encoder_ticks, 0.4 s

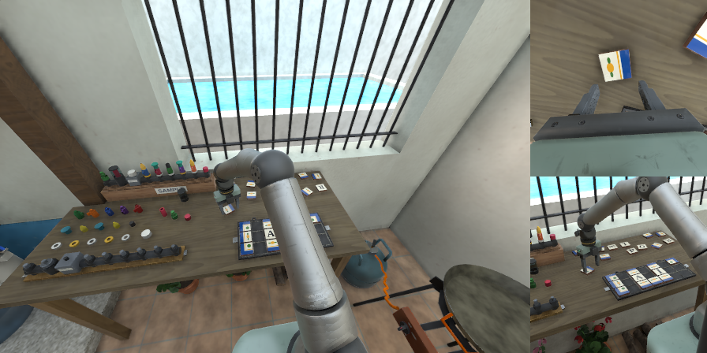R joints -12 48 16 81 -15 53 9, 608 223 43, -1 0 -100, 37 -93 0, 66. Torso joints 499. Camera 17 138 703, 77 -11 -63, -14 -99 0
1915,2599,2226,2967,1882,2654,2154,66,499

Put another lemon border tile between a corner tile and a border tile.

1910,2662,2235,2873,1871,2684,2101,66,500
